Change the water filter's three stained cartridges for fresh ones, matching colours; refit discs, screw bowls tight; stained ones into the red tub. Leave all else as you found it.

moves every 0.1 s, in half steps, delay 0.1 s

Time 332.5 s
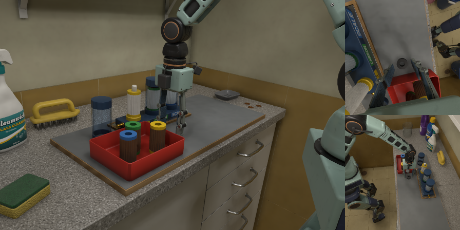C521 R505586444500600500575500434058e560454414

R502510499
hold
hold
R500500500500502500473
hold
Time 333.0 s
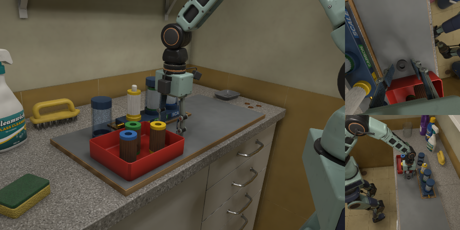C521 R505589444500600500576500434058e559455415

hold
hold
hold
hold
hold
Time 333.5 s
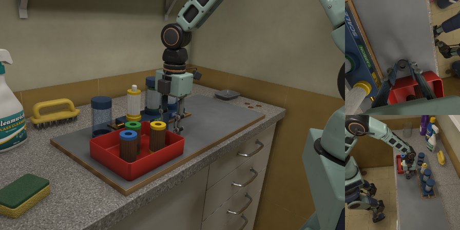C521 R505589444500600500575500434037e558455415

hold
R500476500
R497450503
R486428508
R471418514e519484486
R465408518
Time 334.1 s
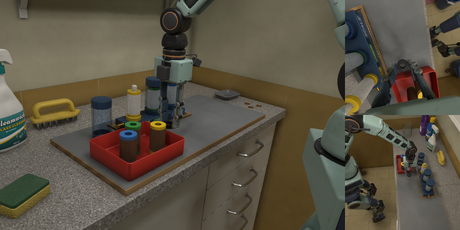C521 R503577446500600500575500434037e562452411

R468406519
R464408520
R458414522
R451422526
R444430532
